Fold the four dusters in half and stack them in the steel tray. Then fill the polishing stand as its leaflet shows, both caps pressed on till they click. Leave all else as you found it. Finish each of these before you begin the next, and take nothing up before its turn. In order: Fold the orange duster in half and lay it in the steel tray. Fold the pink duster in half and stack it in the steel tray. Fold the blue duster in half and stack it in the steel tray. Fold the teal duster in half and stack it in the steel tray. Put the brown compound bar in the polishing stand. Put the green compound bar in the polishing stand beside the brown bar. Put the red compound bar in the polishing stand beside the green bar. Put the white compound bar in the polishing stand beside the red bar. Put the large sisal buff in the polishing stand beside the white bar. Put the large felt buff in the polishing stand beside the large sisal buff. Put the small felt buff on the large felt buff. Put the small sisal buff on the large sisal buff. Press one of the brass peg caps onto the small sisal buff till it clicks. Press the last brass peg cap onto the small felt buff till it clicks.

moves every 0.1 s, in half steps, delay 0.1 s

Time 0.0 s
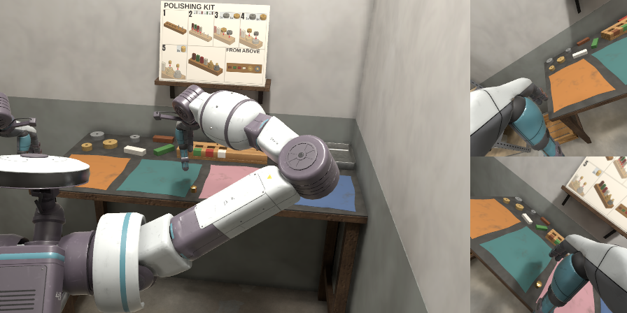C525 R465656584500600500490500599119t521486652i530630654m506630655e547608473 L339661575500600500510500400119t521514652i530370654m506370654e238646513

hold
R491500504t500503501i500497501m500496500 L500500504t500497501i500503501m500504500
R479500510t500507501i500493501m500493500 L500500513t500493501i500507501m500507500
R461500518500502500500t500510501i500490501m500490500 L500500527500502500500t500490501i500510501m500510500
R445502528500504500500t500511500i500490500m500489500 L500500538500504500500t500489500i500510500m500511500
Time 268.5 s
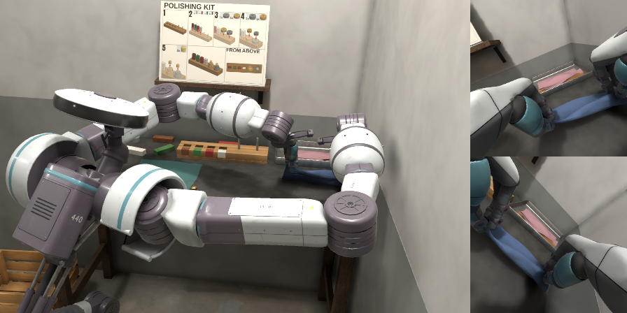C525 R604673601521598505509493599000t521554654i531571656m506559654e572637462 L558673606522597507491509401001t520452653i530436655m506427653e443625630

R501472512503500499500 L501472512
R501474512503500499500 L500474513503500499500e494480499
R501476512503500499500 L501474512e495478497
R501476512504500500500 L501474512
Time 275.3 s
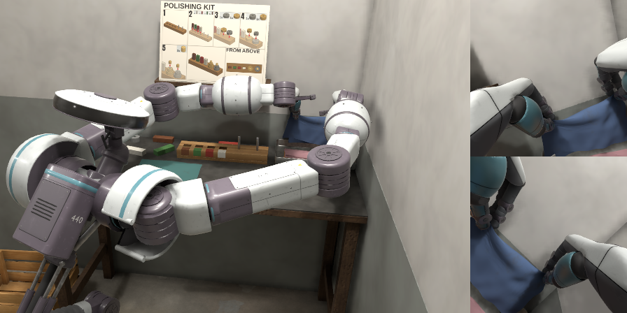C525 R614650679525581552497447585000t521554654i531570656m506559654e570634522 L568650681526587541501542409000t520452653i530435655m506427653e438626635

hold
hold
hold
hold
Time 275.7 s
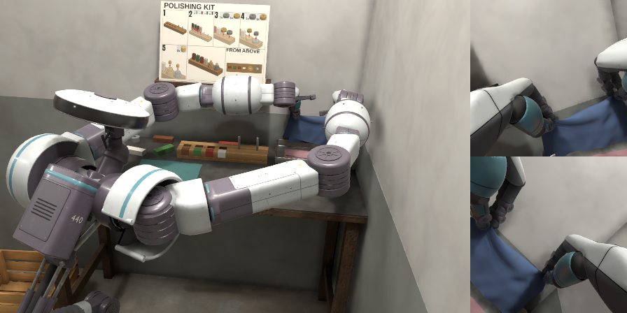C525 R614650679525581552497447585000t521554654i531570656m506559654e570634522 L568650681526587541501542409000t520452653i530435655m506427653e438626635

hold
hold
R500502500 L499502502
R501506503499500502500 L501506503
R503512504 L502512505
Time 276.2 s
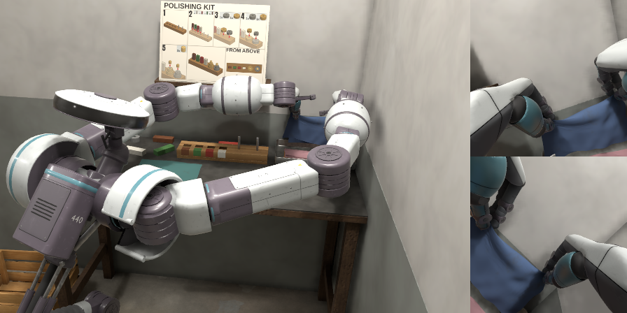C525 R614650679525581552497447585000t521554654i531570656m506559654e570634522 L568651681526587541501542409000t520452653i530435655m506427653e438626635

R503514504 L504516506
R503518504 L501518507
R501520503 L502518505
R501520503 L500516504500502500500
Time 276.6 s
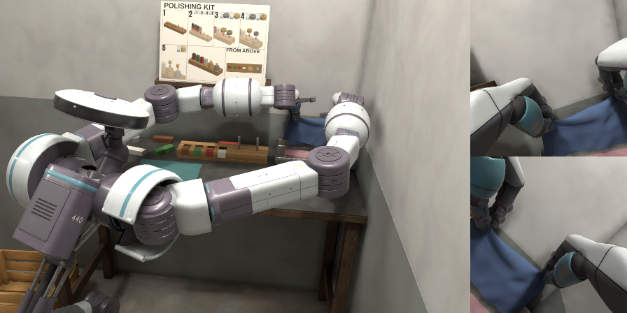C525 R614653680525582552498447585000t521554654i531570656m506559654e570635522 L568654682526587541501542409000t520452653i530435655m506427653e438628635

R501520503 L501514503
R499520502 L499508502
R496520500499500502500 L499506502
R495520497 L497504501
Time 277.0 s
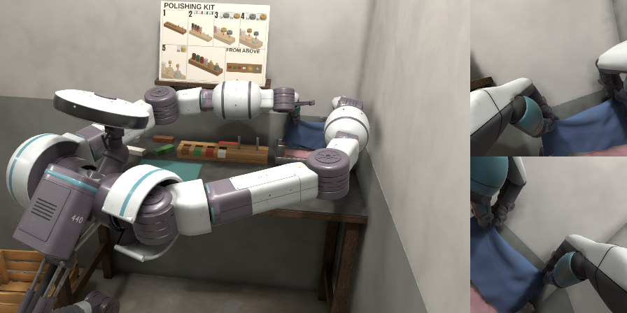C525 R614658680525582552497447585000t521554654i531570656m506559654e570637523 L569657683527587541500542409000t520452653i530435655m506427653e438630636

R492522498 L496504500
R492524498 L493502501
R492522498499500502500 L495504502
R492518498 L496504500
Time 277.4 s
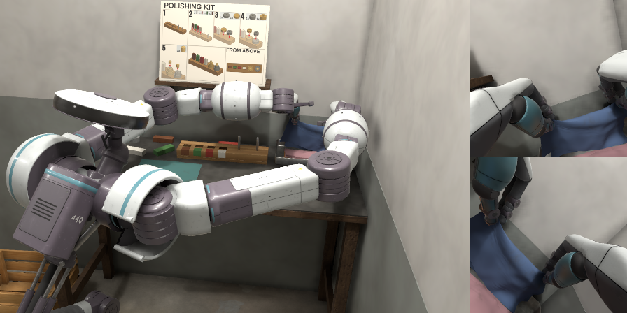C525 R613663680524582551498447585000t521554654i531570656m506559654e571638521 L568657683527587541500542409000t520452653i530435655m506427653e437630637

R492516498497500501500 L496504500
R496514495e502508496 L496506500
R496510494 L496508500
R499510493499500502500 L498514499
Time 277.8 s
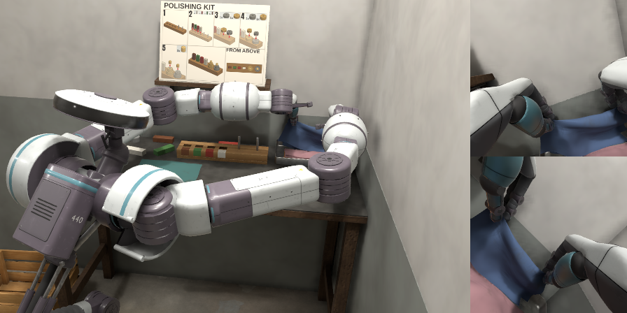C525 R611666679524583550498448586000t521554654i531570656m506559654e571639521 L567658683527587541500542409000t520452653i530435655m506427653e436630638

R499506493 L499518497
R500504491497500501500 L499520497
R500502491 L497518496e499500502
R499500493 L499514497
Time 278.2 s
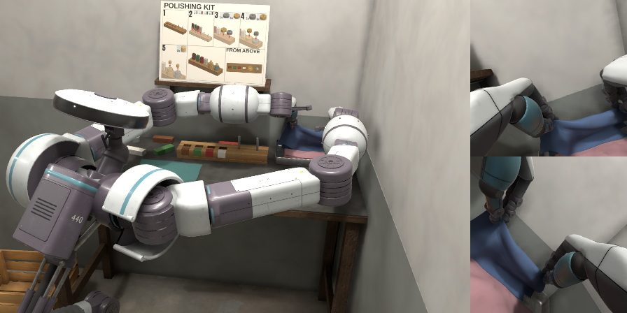C525 R611668678523584550499449586000t521554654i531570656m506559654e571640519 L566662683527587541500542409000t520452653i530435655m506427653e436632638

R498500495 L499506497
L499506497
L500502500
R500502500
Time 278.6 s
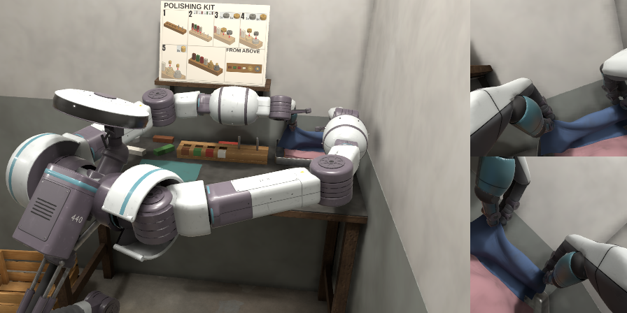C525 R611668676523584549499450586000t521554654i531570656m506559654e572639518 L566664682527587541500542409000t520452653i530435655m506427653e435632639

hold
hold
hold
hold
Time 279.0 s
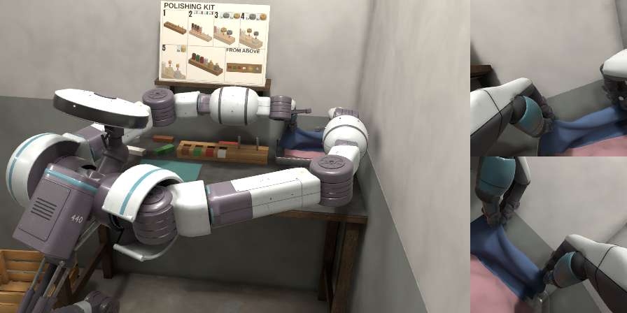C525 R611668676523584549499450586000t521554654i531570656m506559654e572639518 L566664682527587541500542409000t520452653i530435655m506427653e435632638

hold
hold
R500492500 L500496500
R501484503 L500490500
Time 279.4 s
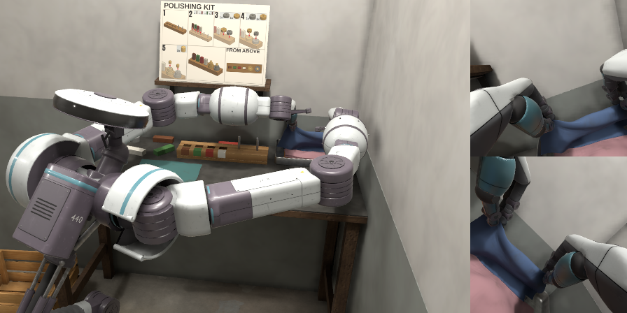C525 R611668676523584549499450586000t521554654i531570656m506559654e572639518 L566664682527587541500542409000t520452653i530435655m506427653e435632638

R501474503498502499500 L501482498
R503470504 L501476498
R504464502 L501470498502498501500
R504460502 L504468497
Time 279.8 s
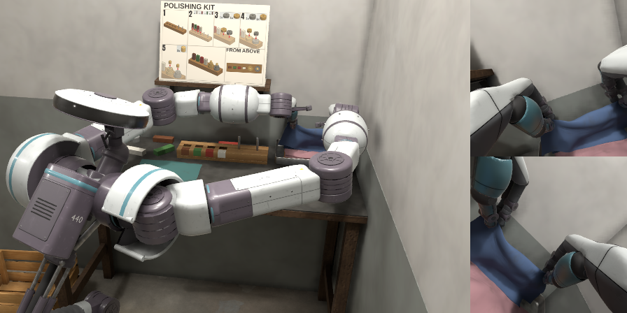C525 R611663677524584548499450587000t521554654i531570656m506559654e571637519 L566660682526587541500542409000t520452653i530435655m506427653e435631638

R502458501498500499500 L503468495501500503500
R500460500 L500468496
R499458497497502501500 L498466495e504478493
R500460496496502500500 L498464490497500501500e502476492
